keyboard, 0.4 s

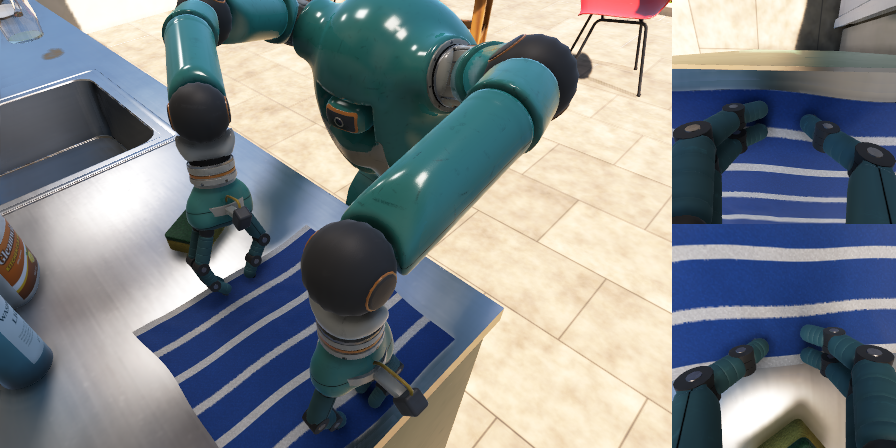R -168 477 405, 4 96 -29, -76 -16 -63, 28, tips 0 -23 145, 12 23 146, -12 23 146. L -2 481 214, 0 100 0, -76 0 -65, 29, tips 0 23 145, 12 -22 145, -12 -22 146. Camera 497, -3 69 73, 100 4 0

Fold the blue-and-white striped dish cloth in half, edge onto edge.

R> d1 w11 i2 z3 thumb 0 -1 0 L> d1 r5 w12 x19 thumb 0 -11 -3 index 0 8 -2 middle 0 8 -2
